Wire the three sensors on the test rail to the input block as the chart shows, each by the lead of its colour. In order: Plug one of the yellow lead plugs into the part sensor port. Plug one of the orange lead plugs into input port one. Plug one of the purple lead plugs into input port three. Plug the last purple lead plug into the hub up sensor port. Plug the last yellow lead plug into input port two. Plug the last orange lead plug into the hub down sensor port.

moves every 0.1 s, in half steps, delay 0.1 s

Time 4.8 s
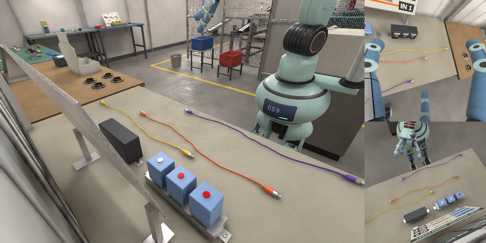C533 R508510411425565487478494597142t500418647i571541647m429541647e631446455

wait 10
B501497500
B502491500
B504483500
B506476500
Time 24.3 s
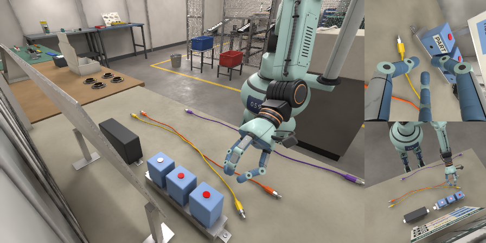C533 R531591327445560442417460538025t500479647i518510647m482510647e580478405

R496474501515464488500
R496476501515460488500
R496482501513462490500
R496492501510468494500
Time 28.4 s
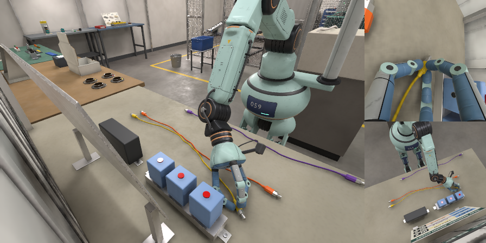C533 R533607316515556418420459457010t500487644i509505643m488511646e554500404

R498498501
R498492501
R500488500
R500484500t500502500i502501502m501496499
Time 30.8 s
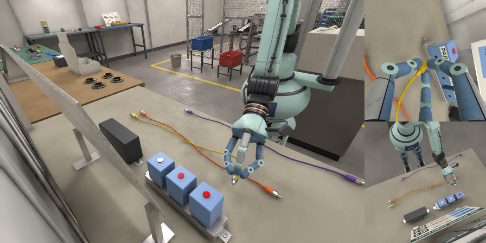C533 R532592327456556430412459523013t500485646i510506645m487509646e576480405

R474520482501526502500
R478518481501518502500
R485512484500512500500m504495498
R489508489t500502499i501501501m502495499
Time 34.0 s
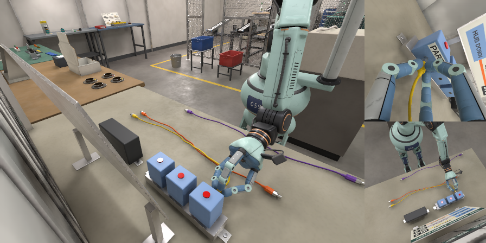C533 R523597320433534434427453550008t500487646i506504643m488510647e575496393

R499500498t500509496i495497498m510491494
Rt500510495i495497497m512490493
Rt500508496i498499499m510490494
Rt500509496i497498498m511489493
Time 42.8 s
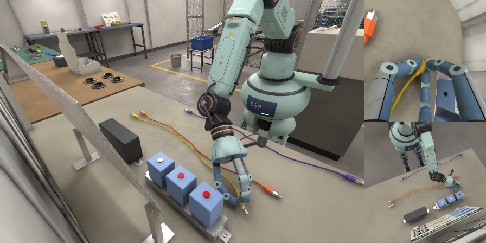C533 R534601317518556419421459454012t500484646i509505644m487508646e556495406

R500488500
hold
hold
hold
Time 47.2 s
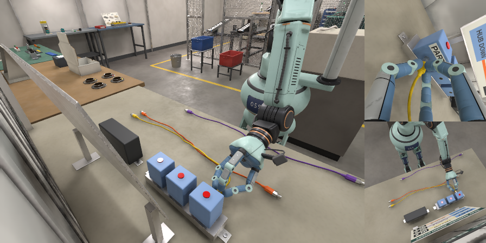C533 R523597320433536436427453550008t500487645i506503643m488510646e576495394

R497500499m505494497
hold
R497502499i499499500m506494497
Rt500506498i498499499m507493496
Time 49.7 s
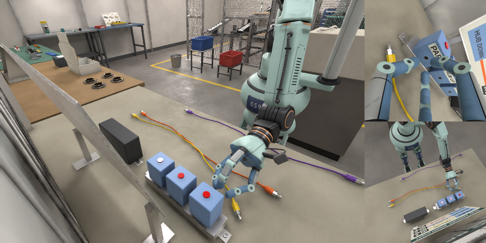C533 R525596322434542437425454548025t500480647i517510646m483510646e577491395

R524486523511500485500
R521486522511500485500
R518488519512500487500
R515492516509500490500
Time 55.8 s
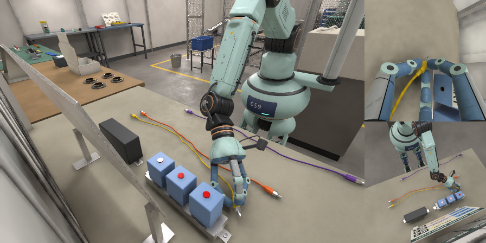C533 R531601315510556418417459462013t500485646i510506645m487509646e557495406

R500492500
hold
R500500500
hold
R501498502
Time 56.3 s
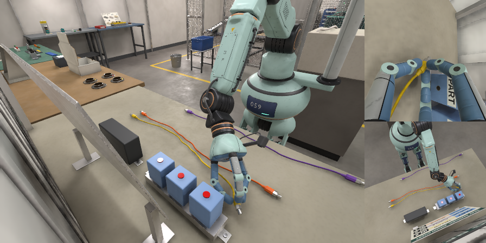C533 R531600315510556418417459462012t500485646i509506645m487509646e557494406

R505494507500506500500
R510486515500512500500
R519474527500520500500
R522466534498528501500
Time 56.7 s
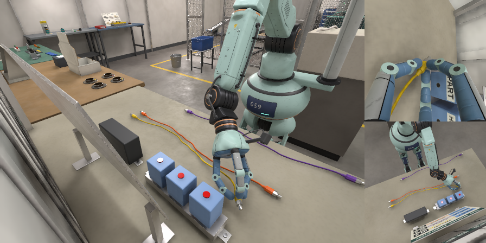C533 R533595319500555417413459472012t500485646i509506645m487509646e560488408

R520468535498536501500
R516476535500542500500
R507486529498546501500
R499494520498548501500
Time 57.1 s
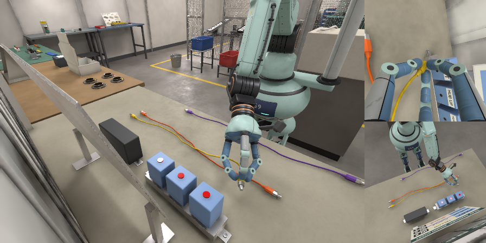C533 R535591327474554420409458501012t500485646i509506645m487509646e569479410

R491504510498548501500t500504498i500499500m503497499
R484512502499546503500t500505498i499499499m504497498
R478520493501540502500
R475522486500534500500m504495498
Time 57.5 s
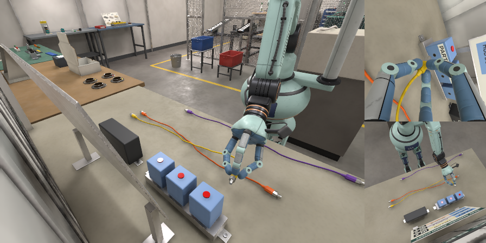C533 R531594327450554432414458529011t500486646i509505644m487510646e575480405

R476520482498526501500
R478518481500516500500
R485514484500508500500m503495498
R490508491500506500500t500503499i501500501
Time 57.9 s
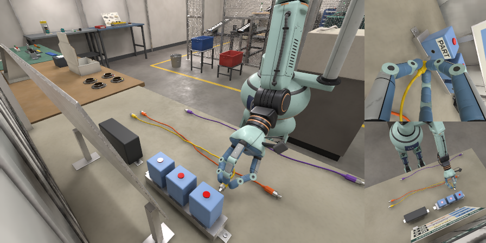C533 R526597324443554438418458538010t500486646i508505644m487510647e576486400

R496502495
R499500498m502496498
hold
hold
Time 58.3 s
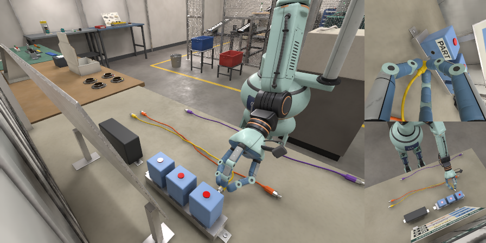C533 R526597323443554438418458539011t500486646i509505645m487510647e576486400

R497500497
R495500493502502499500
R492500490502504499500
R490500487501504497500
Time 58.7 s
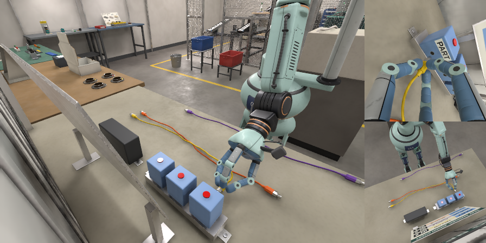C533 R525597322442555440419458540011t500486646i509505645m487510646e576487399

R489500489501502497500
R490498491
R493500494
R496500495
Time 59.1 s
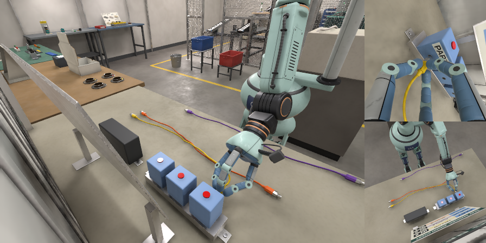C533 R523597320442556440418459540011t500486646i509505645m487510646e575488399

hold
hold
hold
R500502500496500506500t500504498i499500499m504496498
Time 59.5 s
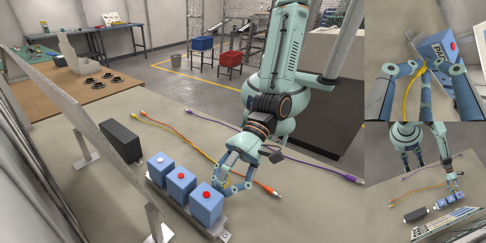C533 R523597320442555440419458541011t500486646i509505645m487510646e575488399

R500502500490500513500t500505498i497499499m505495498
R500504500485500517500t500505497i497499498m506495497
R501502502481500518500
R503502501482500515500t500506497i497498498m508494496
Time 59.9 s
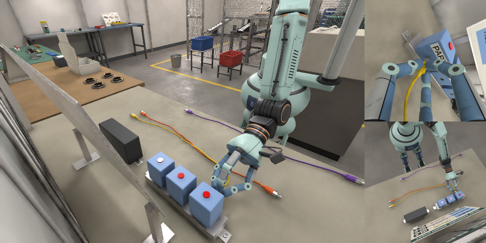C533 R523597320437543435423454545009t500487645i507504643m487510647e575492396

R502502499486500514500t500505498i500499500m506494497
R500502500491500510500
R499502498
hold
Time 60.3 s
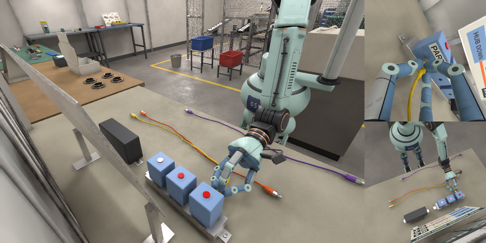C533 R523597320434534433426453548008t500487645i506503643m488510646e574496394

R497500497i499500500
Rt500506497i498499499m507492496
Rt500507497i496498498m509492495
Rt500508496i496498497m510491494
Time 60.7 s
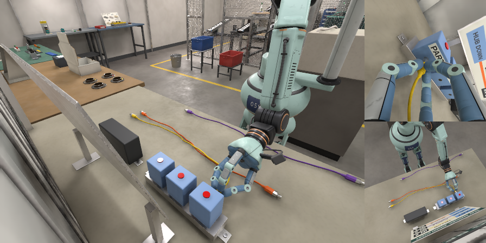C533 R523597320434534433426453548007t500488645i505502643m488510646e574496394

Rt500510495i495498497m512490493
Ri494497496m513489492
Rt500510495i495497497
hold
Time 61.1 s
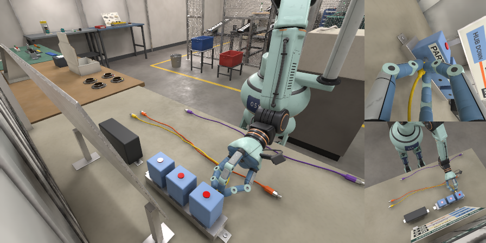C533 R523597320434534433426453548005t500488645i504502642m489510646e574496394

R497500497m512488492
R496500495
R495500493
hold
R494502496t500506498i498499499m508493496
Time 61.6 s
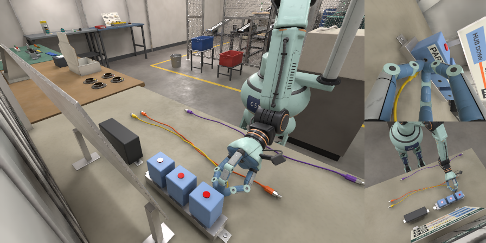C533 R522597319434534433426453548000t500491644i503502641m492504644e574496394

R497502499t500507497i495498498m509495495
Rt500500502i504503505m499501503
Rt500501502m500500502
Ri502501504m502500502
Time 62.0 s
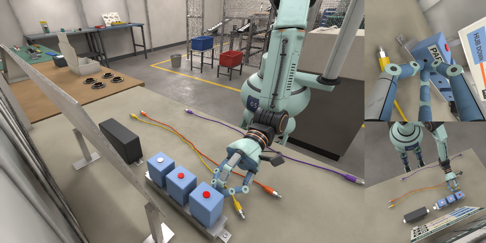C533 R522597318434534433426453548002t500491646i507504646m491504646e574496394

Rt500504500i498499501m504498500
Rt500505500i496498500m504498500
Rt500504498i495497497m505497497
Rt500505498i495496497m506497497
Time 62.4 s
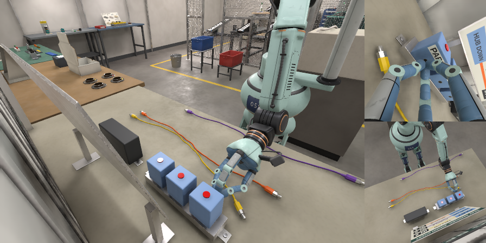C533 R522597318434534433426453548000t500493647i506504647m493504648e574496394

R501500502t500503498i496497497m505497497
R504498505503500497500t500497499i502501499m499501499
R510494509506500493500t500490500i509505500m492505500
R517490515510500492500t500488500i511506500m489506500
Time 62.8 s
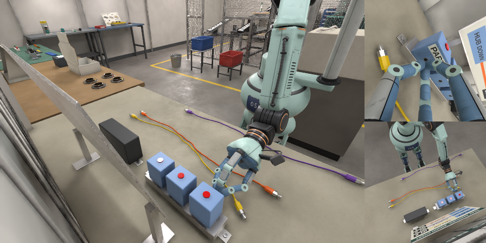C533 R523597320435537433425453547005t500489646i508505646m491505646e575494395

R520486518511500489500
R522486524514500486500m495503500
R522486524514500486500
R521486522512500487500
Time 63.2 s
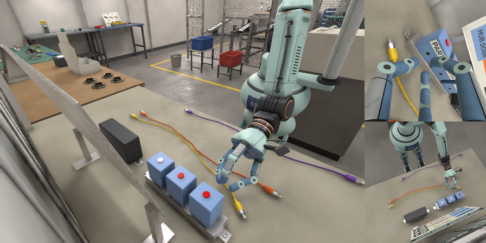C533 R527594325439548437421456543024t500480647i517510647m483510647e577485399

R519488516510500487500
R513492512507500491500
R507496508505500496500
R501498504504500499500
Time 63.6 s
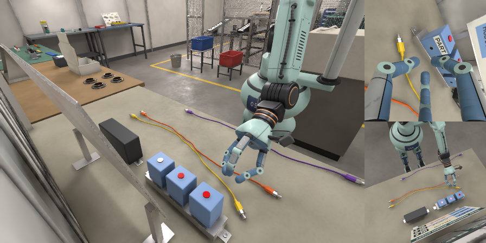C533 R531593328442555440418459540025t500480647i517510647m483510647e579481403

hold
hold
hold
R499496498501496497500
R499490498504488494500
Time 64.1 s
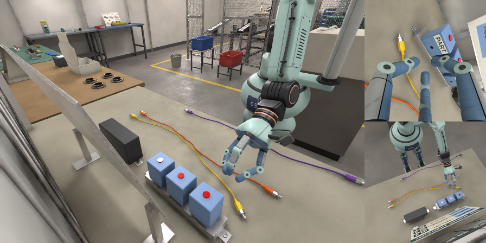C533 R531592327444557440418459539025t500480647i517510647m483510647e579480404

R498482501510478492500
R496478501513470490500
R496476500513466490500
R497478499513464490500
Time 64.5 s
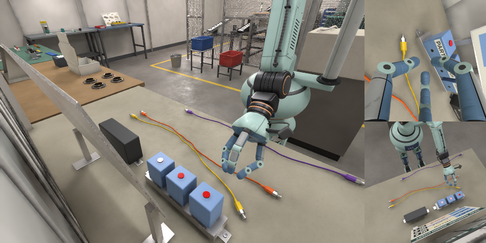C533 R531589327457564436410461522025t500480647i518510647m482510647e576474411

R498484501513466490500
R496490501510468494500
R498496501509468496500
R497502499506466498500
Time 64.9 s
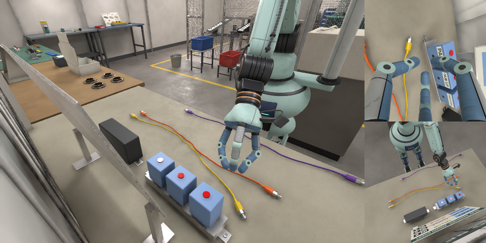C533 R530586327478572434407465493025t500480647i518510647m482510647e573473415

R498512501502460499500
R499524503497454499500
R496536501489454500500
R496544501480458499500
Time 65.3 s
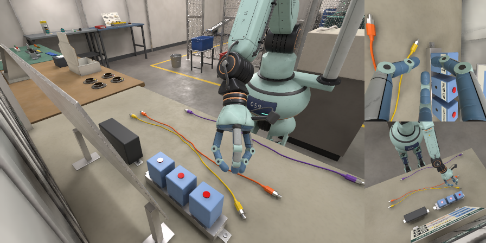C533 R530589327497571430412465468025t500480647i518510647m482510647e564478414

R496546500476464499500
R496540500478472498500
R497530499482480498500
R497520499489486498500
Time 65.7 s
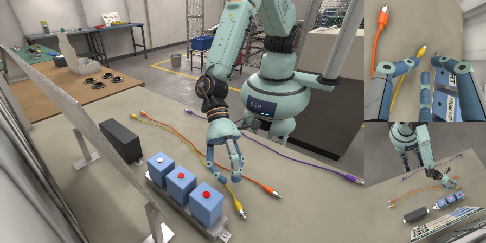C533 R530598327518558421422459453025t500480647i518510647m482510647e554490412

hold
R500502500
hold
hold
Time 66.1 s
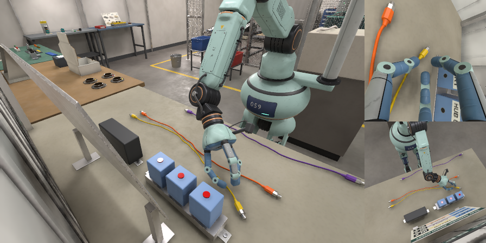C533 R530600327520556420423459452025t500480647i518510647m482510647e552493412

R502504493
R504508483
R507512474498502501500
R508516465
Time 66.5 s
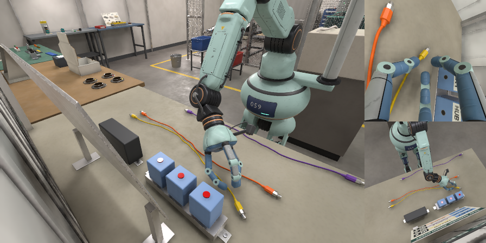C533 R530601324520556420423459452025t500480647i518510647m482510647e553494410

R509520462
R509520467
R506520476
R502520484
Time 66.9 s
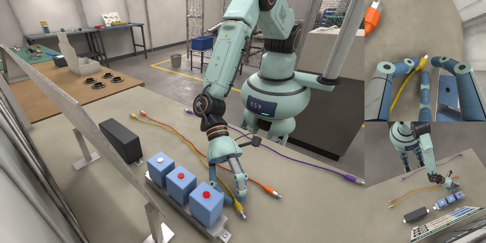C533 R532605317520556419423458452025t500480647i518510647m482510647e553500405

R502516493
R500514496t500504501i496497500m504497500
hold
R499512498t500499501i498499500m500498500
